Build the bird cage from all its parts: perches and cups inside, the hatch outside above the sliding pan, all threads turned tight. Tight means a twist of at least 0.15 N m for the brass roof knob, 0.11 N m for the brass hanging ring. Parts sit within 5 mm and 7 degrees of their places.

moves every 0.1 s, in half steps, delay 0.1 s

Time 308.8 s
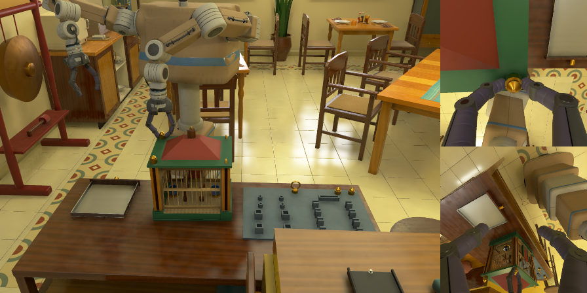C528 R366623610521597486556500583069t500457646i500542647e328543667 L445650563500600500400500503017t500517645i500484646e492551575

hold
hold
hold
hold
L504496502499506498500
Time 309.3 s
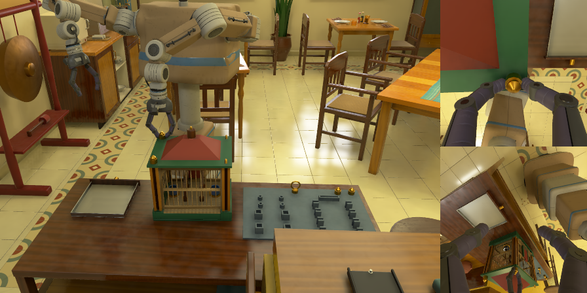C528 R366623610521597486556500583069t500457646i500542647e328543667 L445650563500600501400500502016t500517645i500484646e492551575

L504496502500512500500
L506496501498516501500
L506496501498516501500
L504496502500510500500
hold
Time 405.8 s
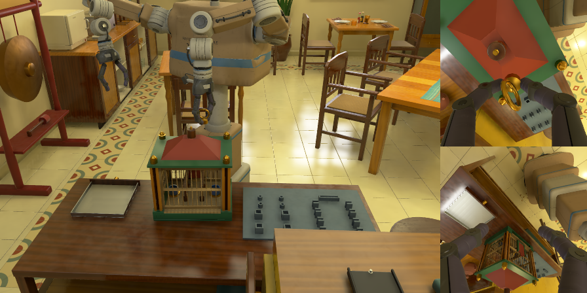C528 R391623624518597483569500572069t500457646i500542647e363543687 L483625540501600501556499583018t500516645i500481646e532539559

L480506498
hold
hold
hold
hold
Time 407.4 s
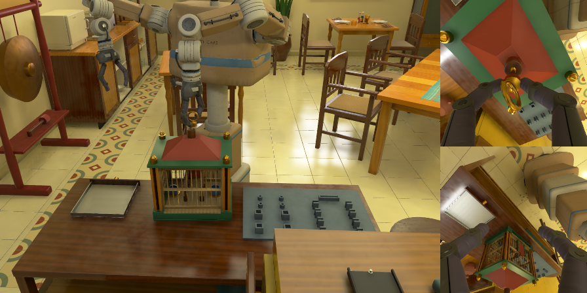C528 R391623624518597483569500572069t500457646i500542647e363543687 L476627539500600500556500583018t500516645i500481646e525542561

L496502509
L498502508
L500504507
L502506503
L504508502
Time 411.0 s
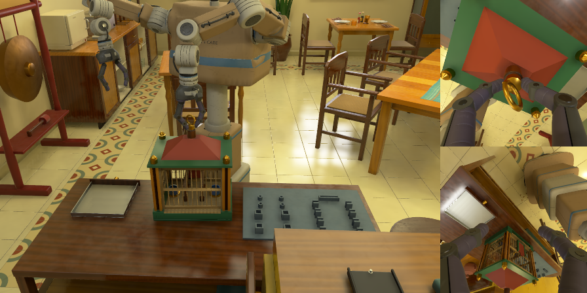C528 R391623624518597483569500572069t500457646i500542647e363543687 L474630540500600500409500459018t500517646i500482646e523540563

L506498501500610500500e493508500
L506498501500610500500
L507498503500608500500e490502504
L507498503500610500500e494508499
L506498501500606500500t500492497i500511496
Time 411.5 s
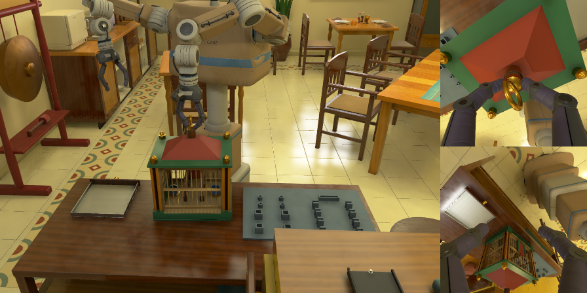C528 R391623624518597483569500572069t500457646i500542647e363543687 L474630540500600500418500557018t500517646i500483646e522540563

L507498503500586500500t500497499i500504499
L507498503500564500500t500501500i500499500
L504498502500534500500t500503500i500497500
L504498502500508500500t500505500i500495500
L504498502500478500500t500507500i500493500
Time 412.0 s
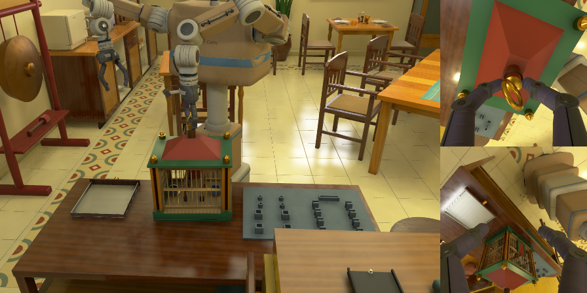C528 R391623624518597483569500572069t500457646i500542647e363543687 L474630540501600500463500593023t500520646i500480646e522538564

L504498502500452500500t500505500i500496500
L504498502500422500500
L503498501498400501500
L504498500498392501500
L506498501500390500500i500500501
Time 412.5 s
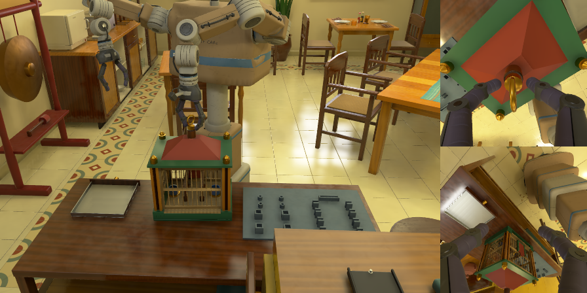C528 R391623624518597483569500572069t500457646i500542647e363543687 L474631540500600500415500553034t500526646i500475646e522541563

L504498502500388500500
L504498502500390500500e493516497
L504498502500390500500e494506502
L504498502500388500500e495502503
L504498502500390500500
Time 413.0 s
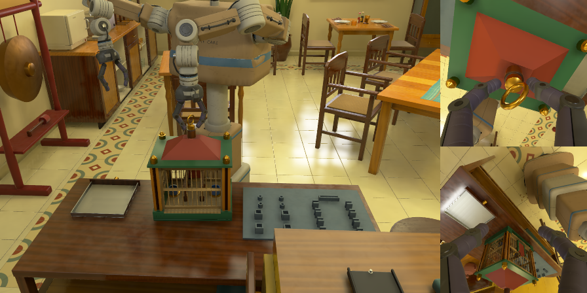C528 R391623624518597483569500572069t500457646i500542647e363543687 L474631540500600500411500454034t500526646i500475647e523545561

L506496501500388500500e494504502
L506498501499390498500e493500504
L504498502499388498500e493500504
L504498502500388500500e495502503
L504498502500388500500e495500503
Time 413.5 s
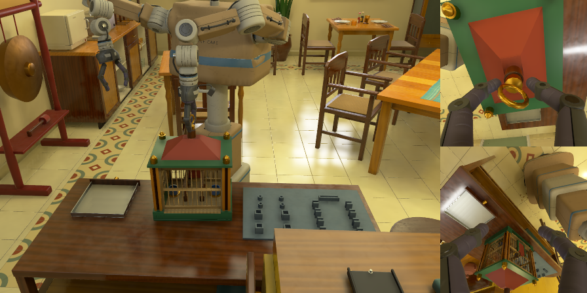C528 R391623624518597483569500572069t500457646i500542647e363543687 L474630540500600500495500400034t500526646i500475647e523545561

L504498502500388500500e492504503
L504496502500390500500e494504502
L506498501500388500500e497502502
L506498501498390501500
L504498502500388500500e494506502
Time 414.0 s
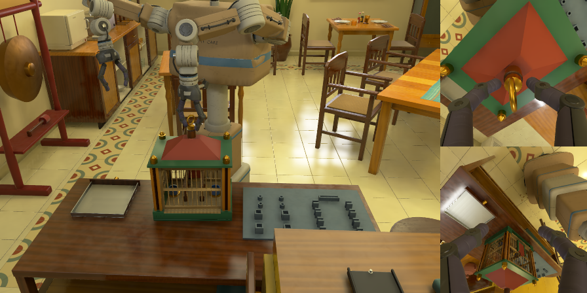C528 R391623624518597483569500572069t500457646i500542647e363543687 L474630540500600500583500445034t500526646i500475647e523545561

L504498502500388500500e492498505
L506498501500390500500e493498504
L506498501500388500500e494504502
L506498501500388500500e494504502
L504498502498394501500t500495500i500506500
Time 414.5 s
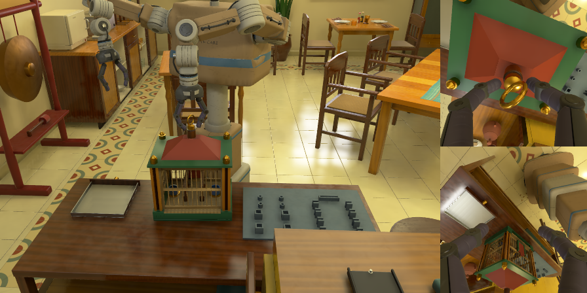C528 R391623624518597483569500572069t500457646i500542647e363543687 L474630540501600500590499544034t500526646i500475647e523545561

L504498502498414501500e494508499
L504498502500436500500t500495500i500506500
L504496502500464500500t500495500i500506500
L504498502500488500500t500495500i500506500
Lt500498499i500505498
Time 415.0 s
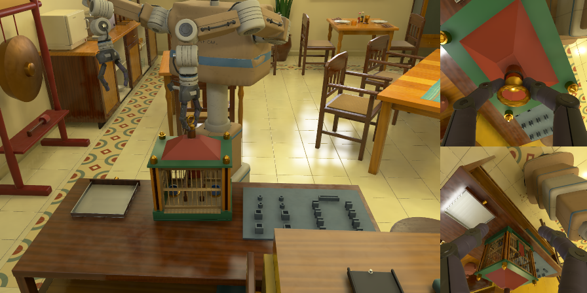C528 R391623624518597483569500572069t500457646i500542647e363543687 L474630540500600500549500587022t500520646i500481647e523547560

Lt500494497i500510495
L504498502500504500500t500490496i500516493
L504498502500524500500t500489496
L504496502500548500500t500489496i500516494
L505496504501576502500
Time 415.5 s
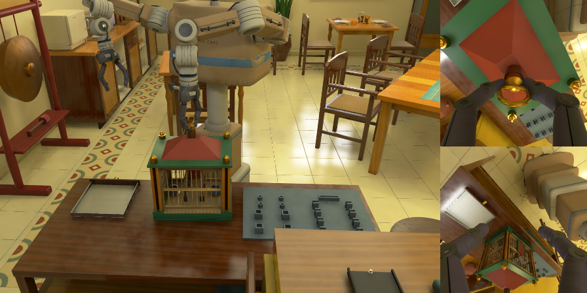C528 R391623624518597483569500572069t500457646i500542647e363543687 L474631540501600500559500581019t500519646i500483646e523547560

L504498502501598502500
L504496502500606500500e491482513
L503496505500610500500
L503496505500610500500
L505496504500610500500
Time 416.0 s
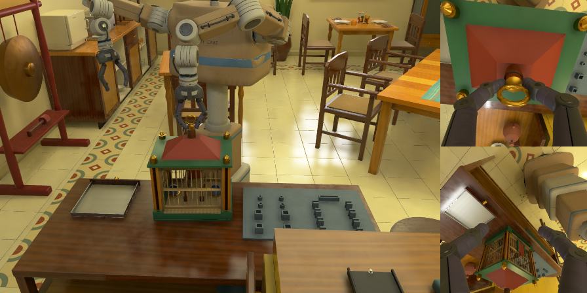C528 R391623624518597483569500572069t500457646i500542647e363543687 L474631540500600500600500501019t500519646i500483646e522542562

L505496504500610500500e493500504
L505498504500610500500
L505498504503610501500e496506500
L506496506502612499500e496506500
L507498503500610500500e496506500
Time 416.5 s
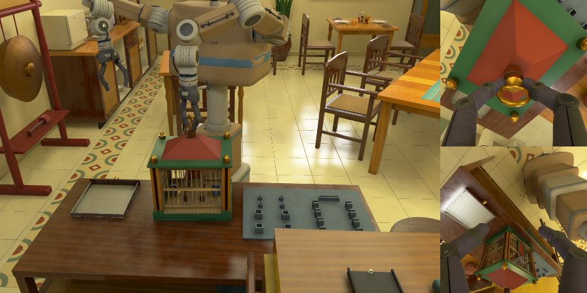C528 R391623624518597483569500572069t500457646i500542647e363543688 L474631540500600501553500415019t500519646i500483646e522540563

L508498505500612500500e496504500
L508496505500612500500e499506498
L507498503500608500500e494508499
L507498503500608500500
L507498503500612500500e492504503
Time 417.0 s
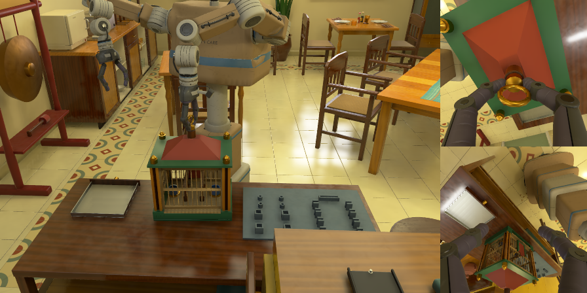C528 R391623624518597483569500572069t500457646i500542647e363543687 L474631540500600500454500411019t500519646i500484646e523541563

L508498502500608500500e494508499
L507498500500610500500e493508500
L507498500500612500500e494504502
L506498501500610500500e494504502
L506498501500610500500e494504502
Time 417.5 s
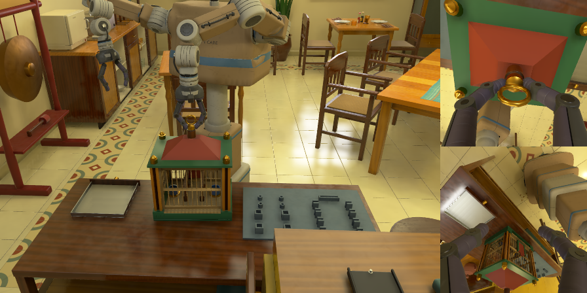C528 R391623624518597483569500572069t500457646i500542647e363543687 L474631540500600500400500493019t500519646i500484646e523540563

L506498501500610500500e494504502
L506498501500612500500e494504502
L504498500500608500500t500491497i500511496
L506498501501588502500t500497499i500504499e493500504
L506496501501562502500t500501500i500499500
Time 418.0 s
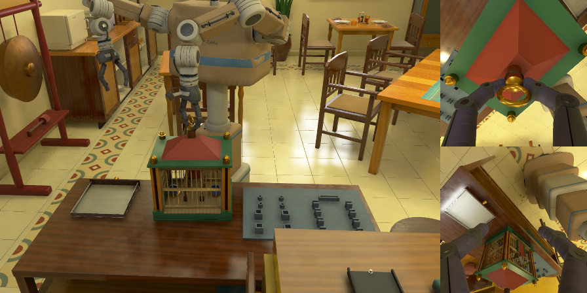C528 R391623624518597483569500572069t500457646i500542647e363543687 L474631540501600500440500580019t500519646i500483646e522540563

L506496501500534500500t500504500i500497500
L504498502500508500500t500505500i500495500
L504498502500478500500t500506500i500492500
L503498501500452500500t500502500i500494500
L503498501500422500500i500497500
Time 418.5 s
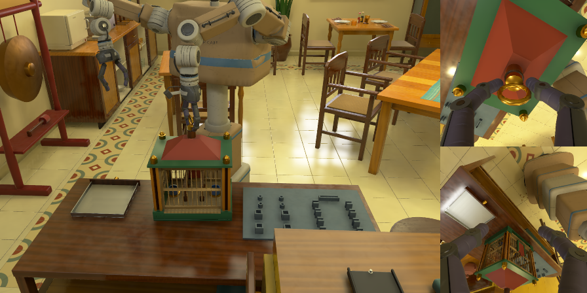C528 R391623624518597483569500572069t500457646i500542647e363543687 L475631540500600500449500586033t500526646i500477647e523539564

L503498501500400500500
L504498502500392500500
L504496502498388501500
L505498504500386500500
L504498502500388500500e490512499
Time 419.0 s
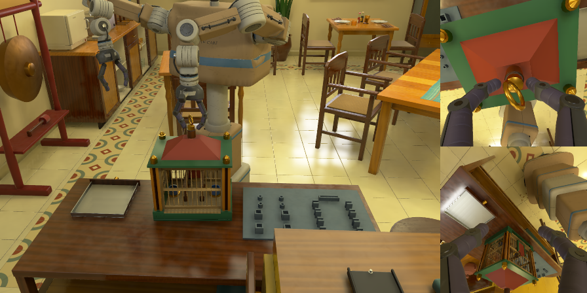C528 R391623624518597483569500572069t500457646i500542647e363543687 L474631540500600500400500509034t500525646i500475647e523544561

L504498502499388498500e490502504
L504498502499390498500e492500505
L504498502500388500500e492504503
L504498502500388500500e494506502
L506498501500388500500e495500503
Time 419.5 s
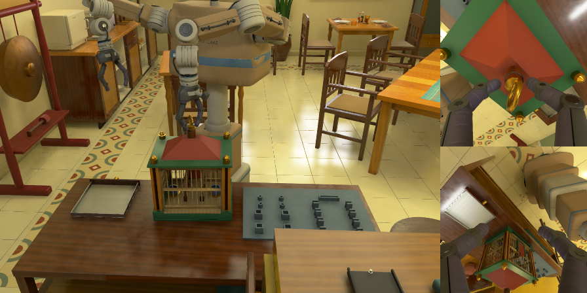C528 R391623624518597483569500572069t500457646i500542647e363543687 L474631540500600500442500419034t500525646i500475647e523546561

L504498502500388500500e493500504
L504498502500388500500e497502502
L504498502500390500500e494504502
L504498502500388500500e494504502
L504498502500386500500e494506502
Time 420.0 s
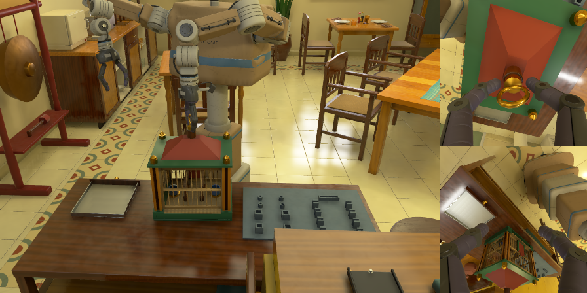C528 R391623624518597483569500572069t500457646i500542647e363543687 L474631540500600500540500408034t500525646i500475647e523545561

L504498502500388500500e494506502
L504498502500390500500e495500503
L504498502500390500500e493498504
L506498501500390500500
L506496501500388500500e494504502
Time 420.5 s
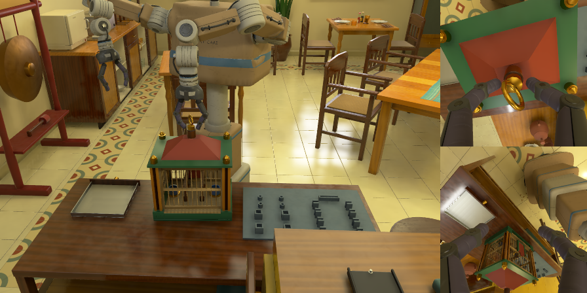C528 R391623624518597483569500572069t500457646i500542647e363543687 L474631540500600500599500489034t500525646i500475647e523545561

L504498502500388500500e493500504
L504498502499388498500e493502504
L504498502500392500500t500495500i500505500e494504502
L504498502498412501500
L506498501500436500500t500495500i500505500
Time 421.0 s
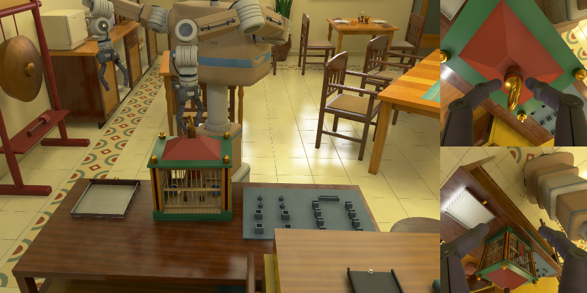C528 R391623624518597483569500572069t500457646i500542647e363543687 L474631540500600500563500578029t500523646i500477647e523546561

L506498501500464500500t500495500i500506500
Lt500495500i500505500
Lt500501500i500502500
Lt500496498i500507497
L504498502500504500500t500492497i500513495
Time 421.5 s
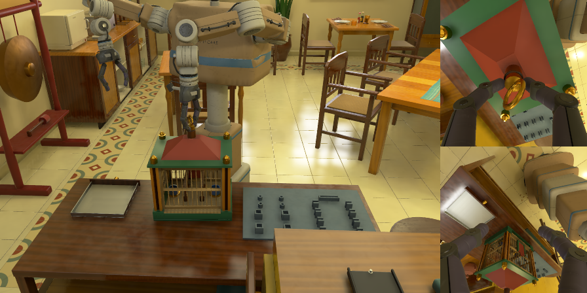C528 R391623624518597483569500572069t500457646i500542647e363543687 L474631540500600500544500590022t500520646i500481647e523547560

L504498502500524500500t500488495i500517493
L502496503500548500500t500489496i500516494
L502496503500576500500t500490497i500513495
L504496502501600502500t500494498i500508497e493480511
L504496502501610502500i500507498
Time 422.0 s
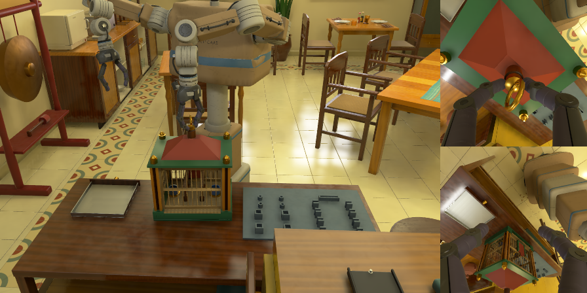C528 R391623624518597483569500572069t500457646i500542647e363543687 L474631540501600500578499563019t500518646i500483646e522546561

L502498503500612500500t500493498i500509497
L502498503500610500500t500492497i500511496
L504496502500612500500t500491497i500512496e493498504
L504496502501610502500t500490496i500513495
L504498502501610502500t500489496i500515494e496502500
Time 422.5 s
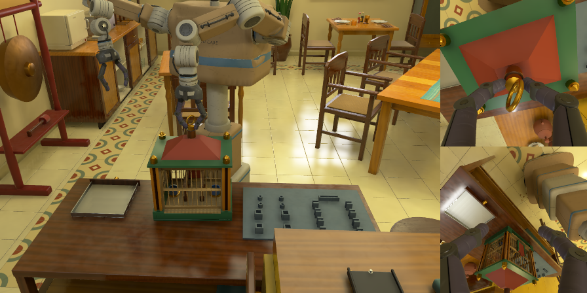C528 R391623624518597483569500572069t500457646i500542647e363543687 L474631540501600500594500465018t500519646i500483646e522541563

L505498504500612500500e496504500
L505496504500612500500e494504502
L504496502500612500500t500489496e495502503
L505498504500612500500e495502503
L505498504500612500500e496504500
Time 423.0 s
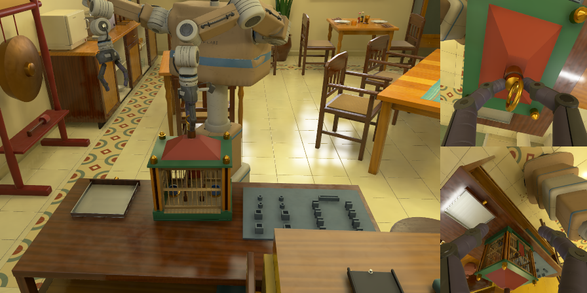C528 R391623624518597483569500572069t500457646i500542647e363543687 L474631540500600500518500402018t500518646i500483646e522541563

L505496504500614500500e496504500
L505496504500610500500
L505496504500612500500e496504500
L505496504500614500500
L505498504501610502500e497504499
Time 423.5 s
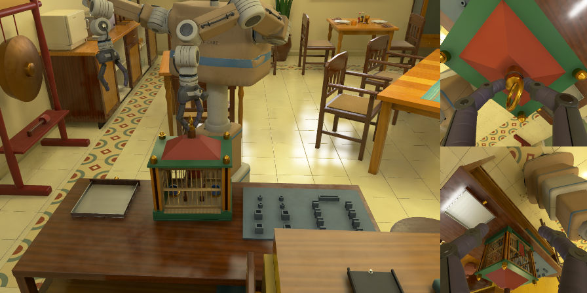C528 R391623624518597483569500572069t500457646i500542647e363543688 L474631540501600500424500435018t500518646i500484646e522540563

L505496504500612500500e496510498
L505496504500610500500
L504498502502610499500e492506503
L507498503502610499500e493508500
L507498503500612500500e496504500
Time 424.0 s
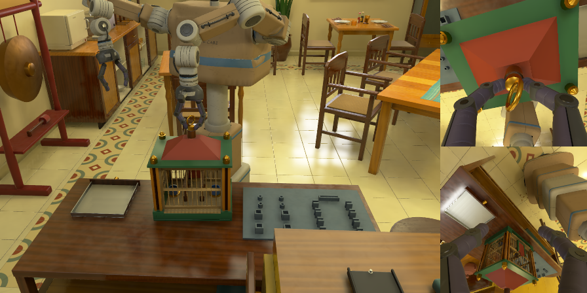C528 R391623624518597483569500572069t500457646i500542647e363543688 L474631540501600500405501532018t500518646i500483646e522540563

L506498501501608502500t500492497i500511496
L506496501500588500500t500497499i500504499
L507496503500566500500t500501500i500499500
L507498503500534500500t500503500i500497500
L506498501500508500500t500505500i500496500
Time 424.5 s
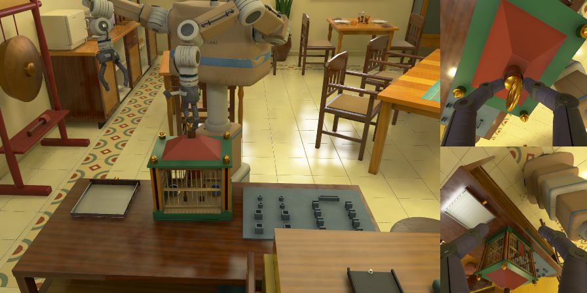C528 R391623624518597483569500572069t500457646i500542647e363543688 L474631540500600500457500590021t500519646i500481647e522538564

L503496501500478500500t500506500i500494500
L503498501500452500500
L503498501500422500500
L504498502500400500500
L506498501498392501500
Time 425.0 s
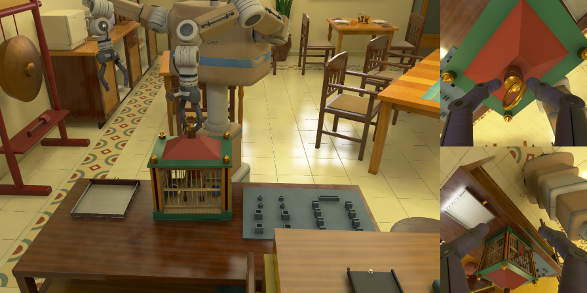C528 R391623624518597483569500572069t500457646i500542647e363543687 L474631540500600500424500565033t500526646i500475647e522540563

L506498501500390500500
L504498502500388500500
L504498502500386500500
L504498502500388500500e494510499
L504498502500392500500e495500503
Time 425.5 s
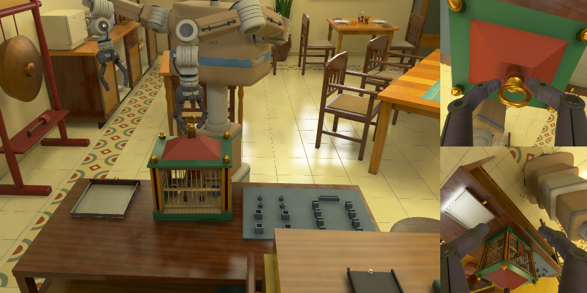C528 R391623624518597483569500572069t500457646i500542647e363543687 L474631540500600500406500467034t500526646i500475647e523546560

L504498502499390498500e492502505
L504498502499390498500e492502505
L504498502500390500500e493500504
L504498502500390500500
L506498501500386500500e496506500
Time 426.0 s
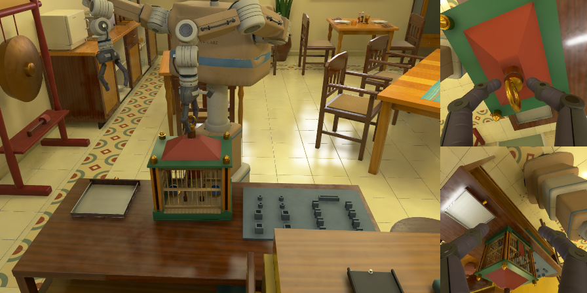C528 R391623624518597483569500572069t500457646i500542647e363543687 L474631540500600500479500402034t500526646i500475647e523545561

L506498501500388500500e495498503
L504498502500388500500
L503498505500390500500e494504502
L504498502500388500500e493498504
L506496501499390498500e493500504
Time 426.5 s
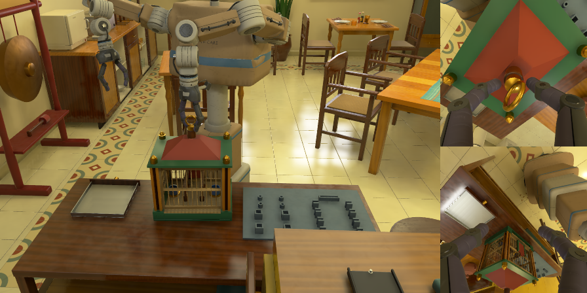C528 R391623624518597483569500572069t500457646i500542647e363543687 L474631540500600500574500433034t500526646i500475647e523546560

L506498501500386500500e494504502
L504498502498388501500e496504500
L504498502498390501500e494502502
L504498502500390500500e494506502
L504498502500390500500e495502503
